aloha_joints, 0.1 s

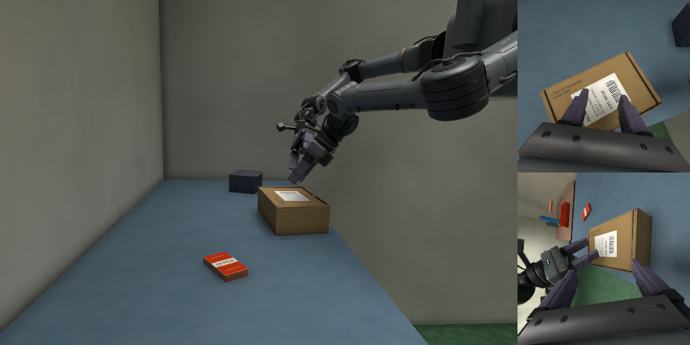R joints 83 59 -116 100 -13 21 -55, 516 -164 177, 23 79 -57, 30 -62 -73, 94. L joints 60 18 -80 92 -55 -52 -71, 547 -33 135, 54 -20 -81, -46 -88 -10, 53. Torso joints 490. Base. Camera 723 914 325, -6 -98 -18, -100 6 3
[1.053, 0.309, -1.402, 1.601, -0.966, -0.905, -1.243, 0.56, 1.455, 1.023, -2.022, 1.751, -0.220, 0.371, -0.964, 1.00, 0.490, 0.000, 0.000, 0.000]

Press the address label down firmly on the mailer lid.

[1.039, 0.383, -1.345, 1.767, -1.140, -0.944, -1.099, 0.99, 1.455, 1.022, -2.022, 1.750, -0.219, 0.371, -0.965, 1.00, 0.490, 0.000, 0.000, 0.000]
